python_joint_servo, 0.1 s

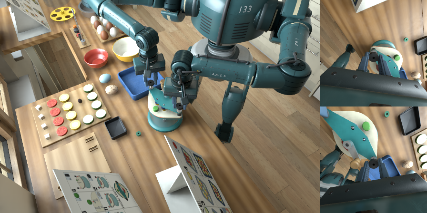R joints 110 57 -109 129 -83 82 35, 349 -207 168, 0 -1 -100, 57 -82 0, 26. L joints 93 5 -91 88 93 -90 96, 416 -60 168, 0 0 -100, 22 -98 0, 26. Torso joints 444. Base. Camera 921 92 869, -54 -25 -80, -38 92 -3
right.servo_j([1.920, 0.987, -1.904, 2.245, -1.445, 1.430, 0.608])
right.gripper.move(0.026)
left.servo_j([1.627, 0.085, -1.583, 1.537, 1.626, -1.566, 1.675])
left.gripper.move(0.026)
torso.move(0.444)
base.move(0.000, 0.000, 0.000)

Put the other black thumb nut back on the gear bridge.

right.servo_j([1.908, 0.987, -1.909, 2.246, -1.459, 1.421, 0.610])
right.gripper.move(0.023)
left.servo_j([1.618, 0.085, -1.589, 1.538, 1.617, -1.558, 1.676])
left.gripper.move(0.024)
